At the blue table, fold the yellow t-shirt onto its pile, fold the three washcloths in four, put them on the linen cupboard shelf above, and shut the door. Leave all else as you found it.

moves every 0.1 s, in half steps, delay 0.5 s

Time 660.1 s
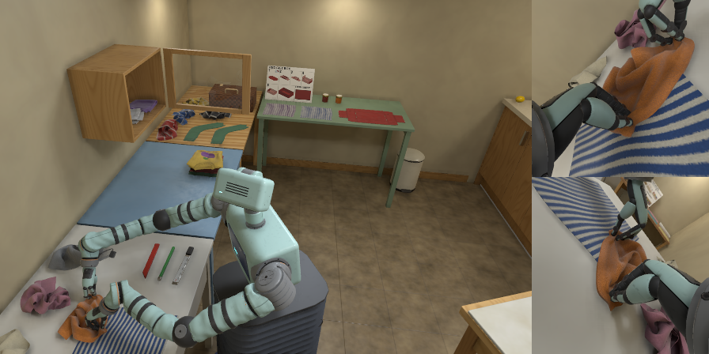C532 R345801501500600497501497400000t510535605i517536603m502546607e405754563 L364800465499600499598501520001t513470606i518456606m507456606e453756432

R504470499498508500500 L504470499499496504500
R504470501498510500500 L504472497499496504500
R506470501498508500500 L504472497498496502500
R506470501498508500500 L506472497500496502500
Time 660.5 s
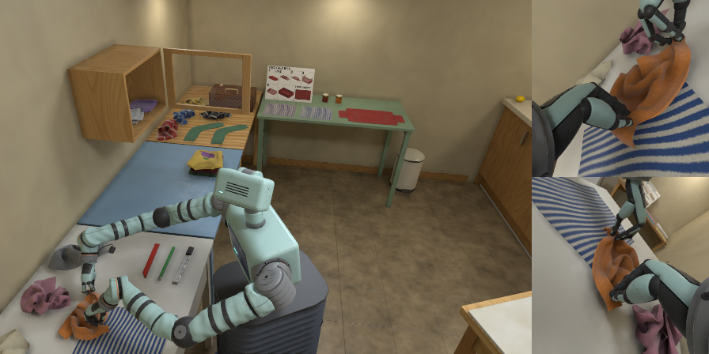C532 R345794501500600497499497400000t510536605i517536603m500546607e404752565 L364794465498600500598502520001t513470606i518456606m507456606e452755431

R504470499498510500500 L506470499500496502500
R504470499498508500500 L504474499500496502500
R506474499498506500500t506530486 L504476499500496502500
R506482499498506500500 L504482499500498502500
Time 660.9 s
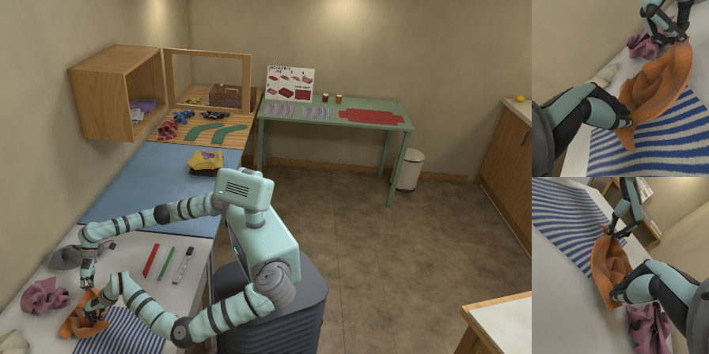C532 R346788501500600495493495400000t510536605i517536603m500546607e404751568 L364788465495600499597505522001t513470606i518456606m507455606e452754430

R504486499 L504488499
Ri498487492m504485492
hold
Rm503484492
